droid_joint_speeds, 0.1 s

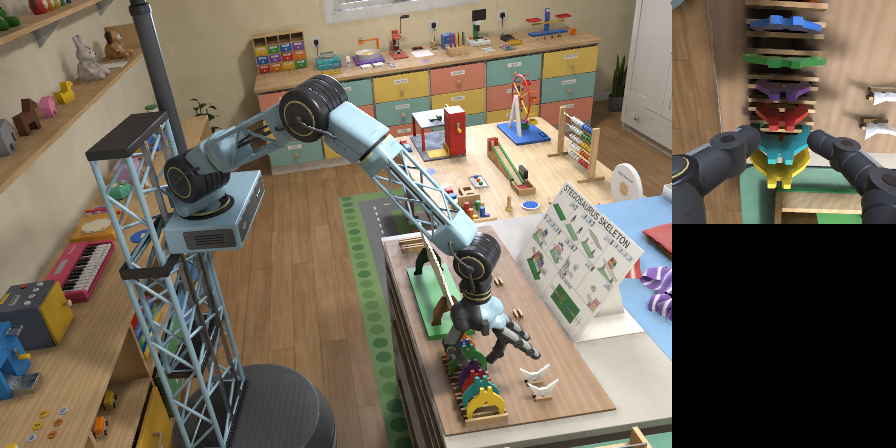R joints 32 59 5 78 -6 44 -34, 758 -387 140, 0 0 -100, 99 15 0, 42, tips 0 -33 176, 30 124 157, 0 32 178, -30 124 157. Torso joints 619. Camera 612 -1371 1071, -12 87 -48, 99 7 -12

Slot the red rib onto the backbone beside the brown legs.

[0.01, 0.12, -0.01, -0.04, -0.01, -0.08, -0.01, 0.73, 0.000, 0.000, 0.000, 0.000, 0.000, 0.000, 0.000, 0.000, 0.000, 0.000, 0.000, 0.000, 0.000]
